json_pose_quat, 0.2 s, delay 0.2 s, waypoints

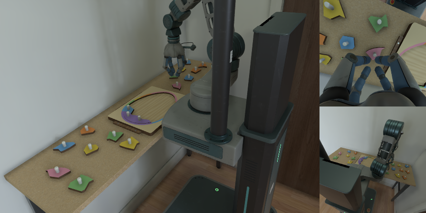R 372 -246 883, 0 0 -100, 45 89 0, 24, tips 0 -21 157, 22 0 157, 0 22 158, -21 0 157. Base. Camera -339 800 1454, 53 -67 -52, -81 -58 -8
{"arm": {"position": [0.372, -0.246, 0.883], "rotation": [0.000, 0.231, 0.973, 0.002], "gripper": 0.024, "thumb": [0.000, -0.021, 0.157], "index": [0.022, 0.000, 0.157], "middle": [0.000, 0.022, 0.158], "ring": [-0.021, 0.000, 0.157]}, "base": [0.000, 0.000, 0.000]}

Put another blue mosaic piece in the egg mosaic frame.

{"arm": {"position": [0.358, -0.338, 0.870], "rotation": [0.001, 0.408, 0.913, 0.000], "ring": [-0.022, 0.000, 0.157]}}
